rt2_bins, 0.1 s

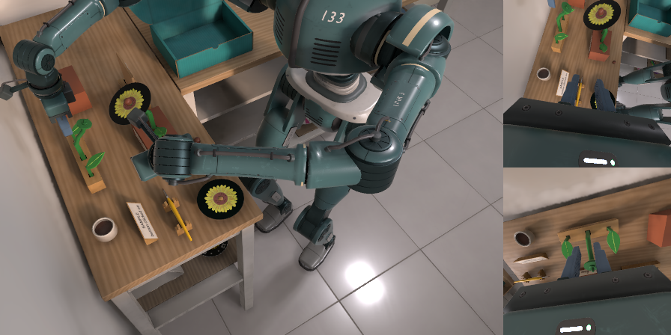R 581 -348 972, 6 -3 -100, -26 -96 1, 25. L 514 -45 1067, -18 -63 -76, -96 27 0, 30. Base. Camera 747 438 1755, -41 -39 -82, -69 72 0

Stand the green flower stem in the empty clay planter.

0 128 128 116 129 128 128 201 128 128 128 128 128 128 185 128 128 128
